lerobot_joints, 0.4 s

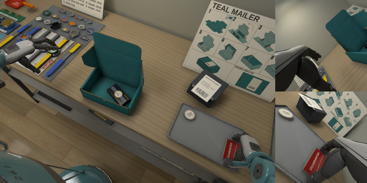R joints 83 72 -115 74 94 -16 4, 503 -528 18, 2 0 -100, 100 0 2, 87, tips 15 -5 125, 21 98 126, 4 98 125. L joints 56 78 -84 138 -12 -47 89, 441 241 153, 49 -12 -87, -84 22 -50, 96, tips 15 12 123, 22 -104 125, 4 -106 125. Torso joints 359. Base. Camera 208 -257 652, 47 21 -86, 47 -88 4
{"right_j1.pos": 82.9, "right_j2.pos": 71.6, "right_j3.pos": -114.6, "right_j4.pos": 74.1, "right_j5.pos": 93.9, "right_j6.pos": -16.2, "right_j7.pos": 3.9, "right_grip.pos": 91, "right_thumb_x.pos": 15.1, "right_thumb_y.pos": -4.5, "right_thumb_z.pos": 124.6, "right_index_x.pos": 21.3, "right_index_y.pos": 97.6, "right_index_z.pos": 125.7, "right_middle_x.pos": 3.8, "right_middle_y.pos": 98.2, "right_middle_z.pos": 125.4, "left_j1.pos": 55.9, "left_j2.pos": 78.2, "left_j3.pos": -83.8, "left_j4.pos": 138.4, "left_j5.pos": -12.2, "left_j6.pos": -47.1, "left_j7.pos": 89.1, "left_grip.pos": 100, "left_thumb_x.pos": 14.9, "left_thumb_y.pos": 11.9, "left_thumb_z.pos": 122.7, "left_index_x.pos": 21.5, "left_index_y.pos": -104.4, "left_index_z.pos": 124.7, "left_middle_x.pos": 4.2, "left_middle_y.pos": -106.1, "left_middle_z.pos": 125.3, "t1.pos": 358.9, "forward.pos": 0.0, "left.pos": 0.0, "turn_left.pos": 0.0}

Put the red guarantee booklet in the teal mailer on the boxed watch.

{"right_j1.pos": 82.8, "right_j2.pos": 71.5, "right_j3.pos": -114.6, "right_j4.pos": 74.0, "right_j5.pos": 93.9, "right_j6.pos": -16.2, "right_j7.pos": 3.8, "right_grip.pos": 82, "right_thumb_x.pos": 15.1, "right_thumb_y.pos": -0.6, "right_thumb_z.pos": 124.6, "right_index_x.pos": 21.3, "right_index_y.pos": 93.6, "right_index_z.pos": 125.7, "right_middle_x.pos": 3.8, "right_middle_y.pos": 92.1, "right_middle_z.pos": 125.4, "left_j1.pos": 55.9, "left_j2.pos": 78.2, "left_j3.pos": -83.8, "left_j4.pos": 138.4, "left_j5.pos": -12.2, "left_j6.pos": -47.0, "left_j7.pos": 89.0, "left_grip.pos": 100, "left_thumb_x.pos": 14.9, "left_thumb_y.pos": 12.0, "left_thumb_z.pos": 122.7, "left_index_x.pos": 21.5, "left_index_y.pos": -106.3, "left_index_z.pos": 124.4, "left_middle_x.pos": 4.3, "left_middle_y.pos": -106.3, "left_middle_z.pos": 125.3, "t1.pos": 358.9, "forward.pos": 0.0, "left.pos": 0.0, "turn_left.pos": 0.0}
